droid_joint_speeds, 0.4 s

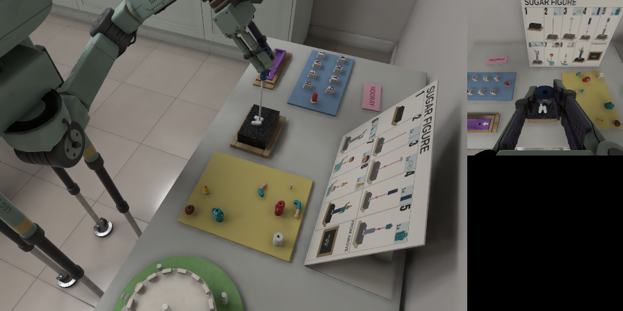R joints -104 96 51 103 76 86 -5, 609 351 282, 64 -1 -76, -1 -100 0, 29. Torso joints 611. Base. Camera 806 -278 758, -25 56 -79, 92 39 -2

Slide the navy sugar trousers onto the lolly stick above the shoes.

[-0.04, -0.03, -0.01, 0.01, -0.01, 0.01, 0.04, 1.00, 0.000, 0.000, 0.000, 0.000]
